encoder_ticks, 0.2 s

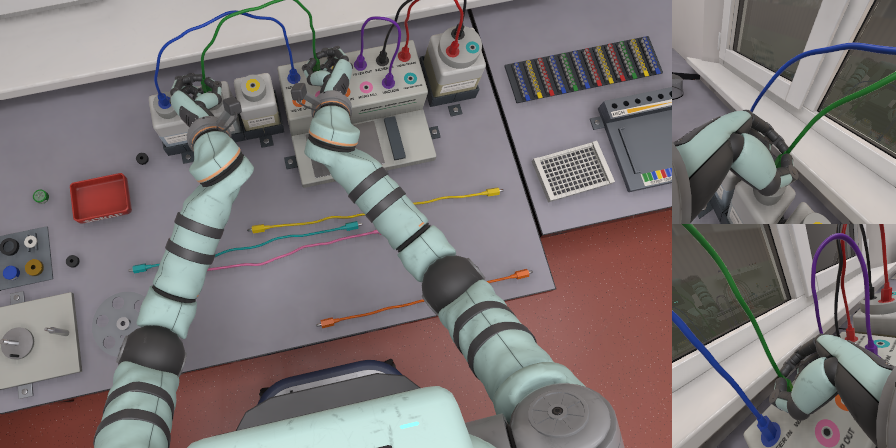R joints 50 4 -18 61 -20 -56 148, 732 -98 860, 79 43 -44, 47 -88 -3, 0, tips 14 32 90, 16 46 92, 6 38 53. L joints 48 7 -22 76 -9 -70 148, 706 85 908, 79 -44 -44, -47 -88 3, 0, tips 14 -32 91, 15 -47 92, 5 -37 53. Torso joints 225. Base. Camera 188 -15 1801, 25 -6 -97, -22 -98 0
2613,2096,1848,2742,1819,1415,3731,0,14,32,90,16,46,92,6,38,53,2595,2130,1794,2908,1945,1255,3732,0,14,-32,91,15,-47,92,5,-37,53,225,0,0,2048

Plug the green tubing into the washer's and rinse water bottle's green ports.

2611,2095,1847,2744,1818,1414,3732,0,15,36,88,16,42,89,6,38,53,2594,2130,1794,2909,1944,1256,3732,0,15,-37,88,16,-41,89,5,-38,53,225,0,0,2048
